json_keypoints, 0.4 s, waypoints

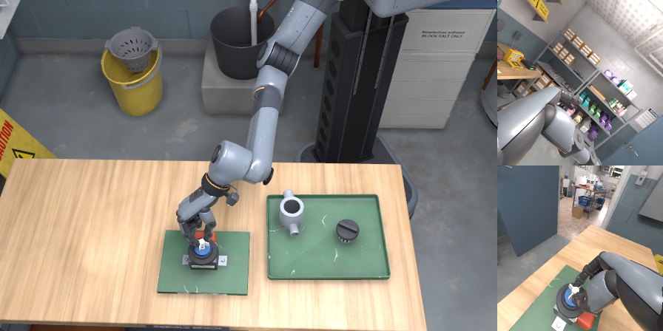R 415 -714 117, 38 -1 -93, -24 -97 -9, 0, tips 16 34 123, 24 55 124, 6 45 64, -14 43 56. L 563 22 496, 25 -96 -12, -97 -25 -2, 96, tips 17 13 122, 29 -106 123, 6 -107 125, -18 -107 121. Base. Camera 1009 -779 1222, -55 18 -81, 34 94 -2
{"right": {"points": [369.6, -712.9, 227.7, 417.2, -704.0, 117.5, 412.5, -723.3, 115.7], "thumb": [15.5, 33.7, 122.9], "index": [24.2, 55.1, 124.1], "middle": [5.6, 44.7, 63.5], "ring": [-13.5, 42.6, 56.2]}, "left": {"points": [533.0, 137.4, 510.5, 507.1, 7.6, 494.4, 619.4, 36.8, 496.7], "thumb": [16.8, 12.6, 122.0], "index": [29.1, -106.0, 123.5], "middle": [5.6, -106.9, 124.6], "ring": [-18.0, -107.0, 121.0]}, "base": [0.0, 0.0, 0.000]}

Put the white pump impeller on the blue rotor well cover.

{"right": {"points": [369.7, -713.4, 217.7, 417.4, -704.6, 107.5, 412.6, -723.9, 105.7], "thumb": [23.8, 60.2, 111.6], "index": [22.4, 30.9, 111.0], "ring": [-13.4, 42.6, 56.1]}, "left": {"points": [533.0, 137.3, 510.4, 507.1, 7.5, 494.3, 619.4, 36.7, 496.8]}, "base": [0.0, 0.0, -0.001]}
